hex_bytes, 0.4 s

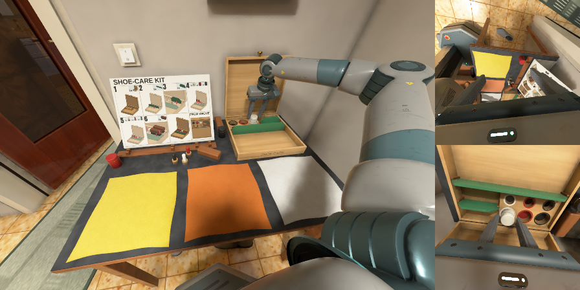R 198 391 683, -4 96 26, -99 0 -14, 48. L -525 177 231, 45 87 22, -45 0 89, 128. Head -26 41. Camera 459, 0 66 75, 100 0 0

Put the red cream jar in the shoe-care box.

7E07FB73D8008008009FA800800800800800800000800800
